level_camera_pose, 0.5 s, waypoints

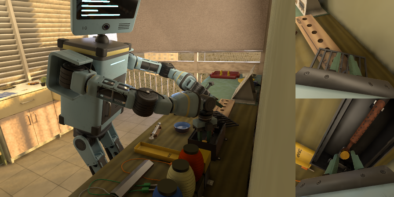R 256 538 872, 0 100 1, 96 -1 29, 38. L 439 474 1188, 76 63 16, 20 0 -98, 26. Base. Camera 609, -2 32 95, 100 6 0
R564634468500600501596499529038 L610618547576563516520500402026 B500500500

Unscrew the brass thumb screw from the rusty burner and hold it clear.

R564635468500600500570500429038
